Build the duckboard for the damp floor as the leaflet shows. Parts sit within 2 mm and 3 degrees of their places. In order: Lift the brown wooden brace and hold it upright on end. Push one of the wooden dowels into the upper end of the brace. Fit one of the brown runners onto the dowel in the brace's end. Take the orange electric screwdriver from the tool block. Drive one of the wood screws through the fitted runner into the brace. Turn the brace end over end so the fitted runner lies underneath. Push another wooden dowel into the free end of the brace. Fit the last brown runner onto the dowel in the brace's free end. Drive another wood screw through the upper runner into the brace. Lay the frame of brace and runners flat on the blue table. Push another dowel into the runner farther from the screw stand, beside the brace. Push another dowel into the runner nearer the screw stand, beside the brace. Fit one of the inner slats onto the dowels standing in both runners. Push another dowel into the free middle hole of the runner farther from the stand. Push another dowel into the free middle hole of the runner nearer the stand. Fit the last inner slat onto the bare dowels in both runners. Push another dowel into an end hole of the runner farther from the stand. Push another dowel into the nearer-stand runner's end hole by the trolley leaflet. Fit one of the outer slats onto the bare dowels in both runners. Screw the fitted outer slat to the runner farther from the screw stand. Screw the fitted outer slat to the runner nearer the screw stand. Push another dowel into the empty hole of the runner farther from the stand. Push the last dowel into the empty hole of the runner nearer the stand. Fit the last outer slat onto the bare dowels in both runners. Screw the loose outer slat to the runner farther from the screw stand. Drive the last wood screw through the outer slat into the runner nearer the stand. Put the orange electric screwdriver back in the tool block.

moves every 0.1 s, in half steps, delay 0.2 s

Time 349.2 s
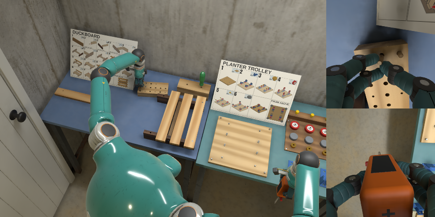C555 R624800362499600500520501598035t500477643i512529647m488529647e598745293 L467849543501600500527500596000t500508645i512490647m488498646e427769483

L518474404497542503500
L521492385497550503500
L523494381498552504500i500505498
L524496380498552504500t500495498m500502499e470474483
L524498380497552503500i500506498e478476487
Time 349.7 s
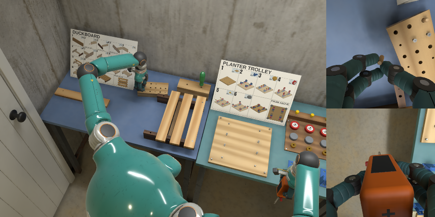C555 R624800362499600499520501598035t500477643i512529647m488529647e598745293 L471841518498600500560501580000t500508645i512490647m488498646e414759478

L521498380497552503500
L521498380498552504500t500494497i500507497m500503498
L523496381498552504500
L521496380498552504500m500503499
L521496383498550504500t500494498
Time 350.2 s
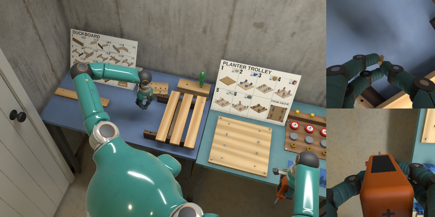C555 R624800362499600499520501598035t500477643i512529647m488529647e598745293 L478840483495600502592504538000t500507645i512490647m488498645e410755476

L521498383498550504500
L519504392500546503500
L517512409500538503500e554512520
L512524446500522503500
L503534479498508501500
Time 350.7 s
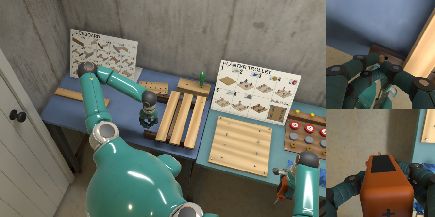C555 R624800362499600499520501598035t500477643i512529647m488529647e598745293 L482840457493600505600507501000t500507646i512490647m488498646e420758480

L499524498
L498510501
L500502500
hold
hold
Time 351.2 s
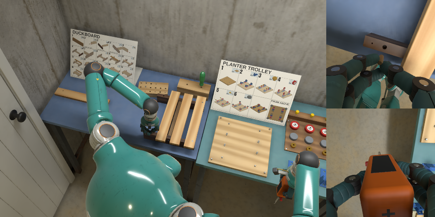C555 R624800362499600500520501598035t500477643i512529647m488529647e598745293 L483845454493600504600508497000t500507646i512490647m488498646e423761482

hold
L498498501
L500496503
L501496502
hold
hold
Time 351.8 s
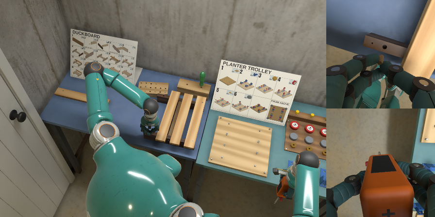C555 R624800362499600500520501598035t500477643i512529647m488529647e598745293 L483845455493600504600508498000t500507646i512490647m488498646e423760481

L503504510504502502500
L506510519507502502500
L504514515
L502514509
L500512503
